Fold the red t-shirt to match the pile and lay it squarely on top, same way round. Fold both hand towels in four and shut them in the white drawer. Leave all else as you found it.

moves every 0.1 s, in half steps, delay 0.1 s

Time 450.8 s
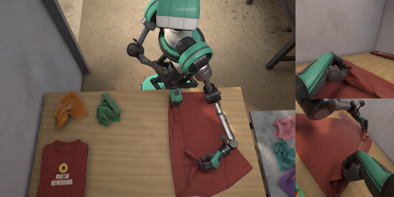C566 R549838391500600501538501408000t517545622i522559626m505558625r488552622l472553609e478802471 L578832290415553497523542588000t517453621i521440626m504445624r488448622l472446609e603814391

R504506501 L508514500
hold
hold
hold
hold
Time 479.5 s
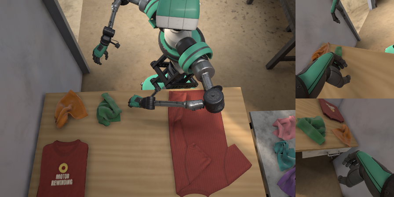C566 R418810459501600500424500435036t515522624i521572625m504573625r488574622l472576609e456762559 L480814380501600500582499442029t515474624i521430625m504429625r488429622l472427609e572732350

R471498535500516500500 L473498567500514502500i501500500
R486500519 L487500535t500504501i500499500
hold
R502498500500500502500
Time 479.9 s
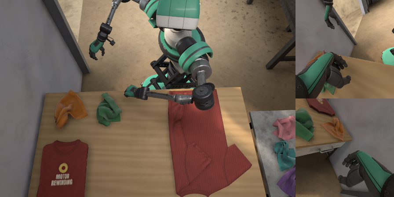C566 R413811465501600500418500442037t515521624i521572625m504573625r488573622l472576609e458761561 L476814391500600499577500436031t515476624i521430625m504430625r488430622l472427609e564729351

R502498498 L500498500
hold
hold
hold
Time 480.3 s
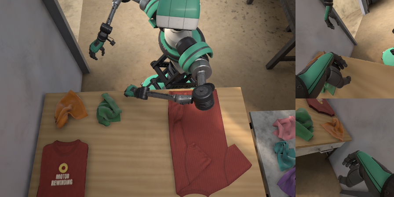C566 R413810465500600500418500442037t515521624i521572625m504573625r488573622l472576609e457761561 L476814392500600500577500436031t515477624i521430625m504430625r488430622l472427609e564729351

hold
B500500505
B499500513
B499500523
B498500532
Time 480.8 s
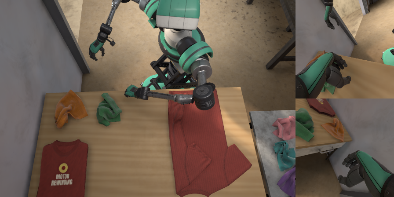C566 R413811461500600500420500440037t515521624i521572625m504573625r488573622l472576609e455761558 L478814389500600500579500438031t515477624i521430625m504430625r488430622l472427609e568729351

B498501542
B497501551
B497501559
B496500566
